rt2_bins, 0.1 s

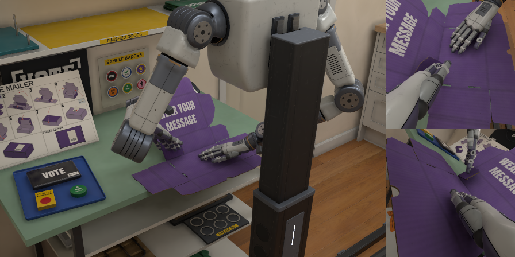R 242 -66 783, 15 20 -97, 68 69 25, 30, tips 55 104 74, 26 144 97, 4 154 101, -18 145 97, -40 122 86. L 299 168 890, -43 14 -89, -44 83 34, 29, tips 56 -104 74, 27 -143 97, 4 -153 103, -18 -145 97, -39 -119 90. Base. Camera -900 934 1766, 71 -53 -47, -59 -80 0

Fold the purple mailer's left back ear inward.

0 128 128 128 128 128 128 214 128 128 128 128 128 128 128 128 128 128 128 128 128 128 128 128 124 127 130 129 135 178 128 128 128 128 128 128 128 128 128 128 128 128 128 128 128 128 128 128
